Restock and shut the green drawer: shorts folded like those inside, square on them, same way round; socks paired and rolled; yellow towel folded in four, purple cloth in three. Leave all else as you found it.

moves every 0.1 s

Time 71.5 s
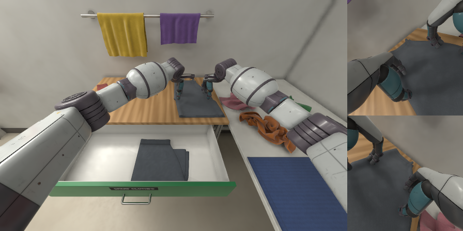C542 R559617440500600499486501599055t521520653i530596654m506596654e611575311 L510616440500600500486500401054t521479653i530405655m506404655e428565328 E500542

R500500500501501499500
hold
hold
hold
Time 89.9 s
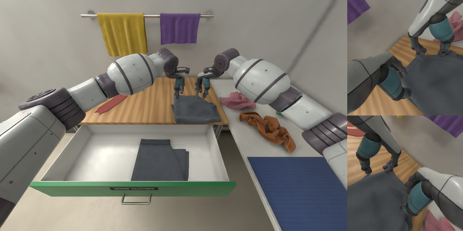C542 R545603420498600494467505594045t521526653i530591654m506591654e617571309 L508602420502600494467495406045t521474653i530409655m506409654e411560325 E500542

R491502530500496500500 L500502529500504499500
R493504525500498500500 L500504524
R495506521 L500505521
R497510518 L500509519501500500500
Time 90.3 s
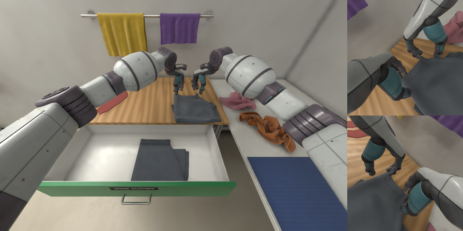C542 R541604433497600492462506592045t521526653i530591654m506591654e606570316 L508604433503600493462494408045t521474653i530409655m506409654e420560328 E500542

R497514516e487499507 L501513517
R497517516 L501516515
R497519515 L501518514e513502502
R498520512 L501519513
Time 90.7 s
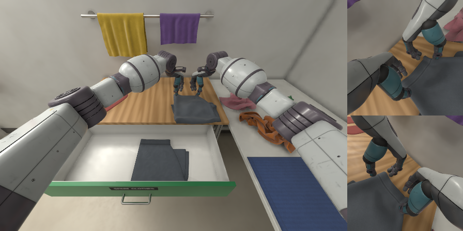C542 R539610439497600492462506592045t521526653i530591654m506591654e599570319 L508609439503600493462494408045t521474653i530409655m506409654e426561329 E500542

R499520510 L501518510
R501512506 L501512505
hold
L499499500
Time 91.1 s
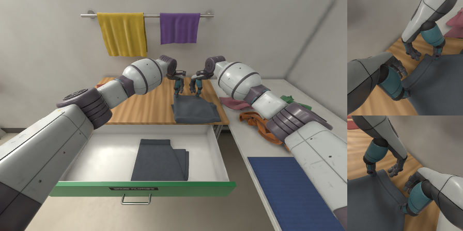C542 R539616443497600493463506593045t521526653i530591654m506591654e596571319 L508616443503600493462495408045t521474653i530409655m506409654e430563329 E500542

R499500499
hold
hold
R500501501 L500501501
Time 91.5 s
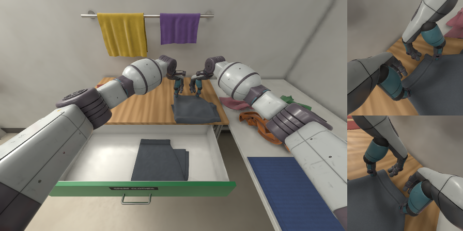C542 R539616443497600493463506593045t521526653i530591654m506591654e596572320 L508615443503600493462495408045t521474653i530409655m506409654e430563329 E500542

R500501501 L500501501
hold
R499500500
hold
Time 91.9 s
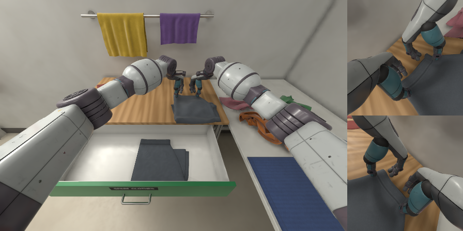C542 R539617443497600493463506593045t521526653i530591654m506591654e596572320 L508616443503600493462495408045t521474653i530409655m506409654e430563329 E500542

hold
R500505501t500497500i500503500m500502500 L501505502t500503500i500498500m500498500
R500510502 L502509503
R500512503 L502512502
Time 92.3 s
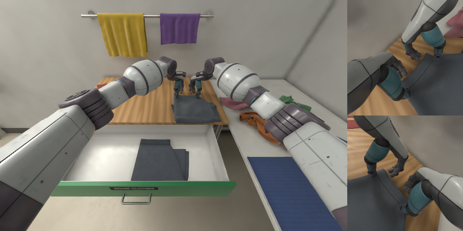C542 R539619443497600493463506593048t521524653i530593654m506592655e595573320 L508618444503600493462495408048t521476653i530408655m506408654e432564329 E500542

R500510503m500501500 L502510502
R500508502 L501508502
R500507501 L501506501
R500506500 L500506500
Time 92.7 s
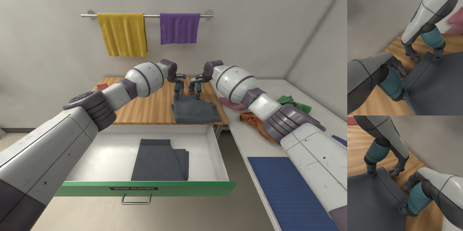C542 R539623444497600493463506593050t521523653i530593654m506593655e594574320 L509621445503600493462495408049t521477653i530407655m506407654e433565329 E500542

R500505500 L500506500t501500500
R500504500 L500505500
R500505500t501500500 L500505500
hold
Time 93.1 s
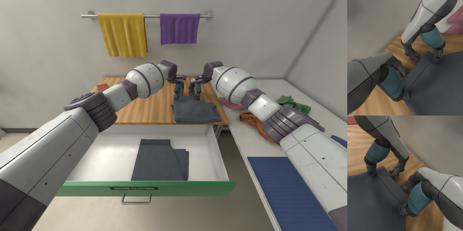C542 R539623445497600493463505593050t521522653i530593654m506593654e594575320 L509622445503600494462495408049t521477653i530407655m506407654e434566329 E500542

hold
Lm500499501
hold
L500504500
hold
Rt501501500m500500501 Lt502500500
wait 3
R501505499 L500504499i500502499m501500500
R501505498t500504500i500497500m500496500 L499504498t500496500i500504499m500504500
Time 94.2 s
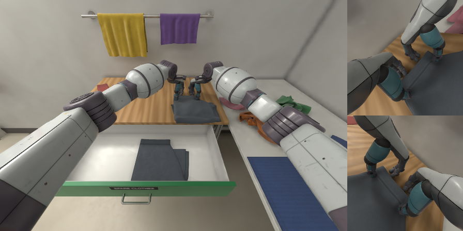C542 R539623444497600494463505593050t521523653i530593654m506593655e594575320 L509622445503600494462495408049t522477653i530408655m506407654e433566329 E500542

R501505497t500505500i500496500m500495500 L499504498m500502500
R502505497i500496500 L499504497t500486498i500509499m500505499
R502504497t500504500i500496500m500495500 L499504497t502475494i500516497m500508498
R502504498t500504500i500496500m500495500 L499503498t503469491i500520495m500511497
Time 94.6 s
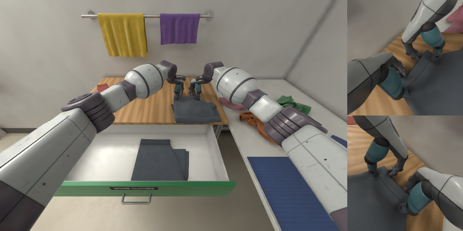C542 R539623443497600493463505593041t521527653i530589654m506588654e595575319 L508622443502600494462495408030t522466652i530418653m506412653e431566329 E500542

R502504498i500496500m500495500 L499503498t502474492i500517495m500510497
R502504497t501503500i500496500m500495500 L499502498t501484495i500512497m500509498
R502504497t500504500i500496500m500496500 L498501498m500507499
R501504497i500495500m500495500 L498501498t500490497i499510498m500507500
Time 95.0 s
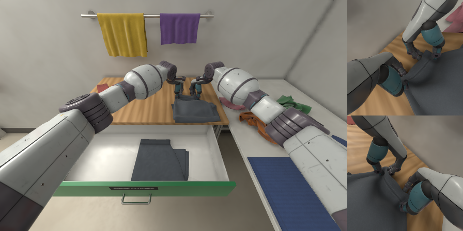C542 R540623442497600493463505593032t521532653i530585655m506582654e596575318 L508622442503600494462495408002t524448647i530429651m506422651e430567328 E500542

R501504497t500503500i500495500 L498502498i499510497m500506500
R502504497t500503500i500495500m500495500 L499502498t500489497i499511497m500506499
R502504497t501503500i500494500m500495500 L498502497i500512497m501506499
R502504497t500504501i500494500m500495500 L498502497t501487496i500513496m501507499
